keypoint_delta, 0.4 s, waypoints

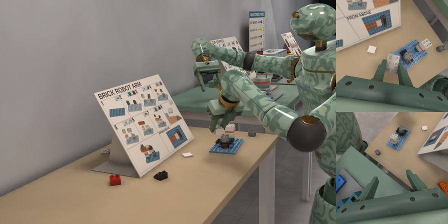R 179 288 1634, 19 82 -53, -94 0 -34, 77. L 152 362 1259, -22 82 52, 92 1 38, 31. Base. Camera 1230, -1 23 97, 100 5 0

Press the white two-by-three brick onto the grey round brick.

R500500500 L493498534556501487557501530 B500500500
